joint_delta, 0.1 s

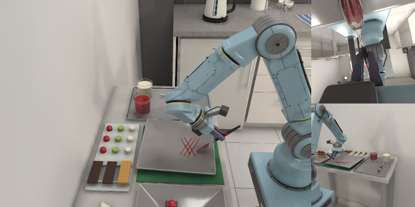R joints -3 22 -3 118 -31 108 -33, 339 14 95, -75 5 -65, -6 -100 0, 9. Torso joints 434. Camera 507 718 728, 6 -81 -58, -100 -6 -2

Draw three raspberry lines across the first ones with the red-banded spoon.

R506503497495493502493491
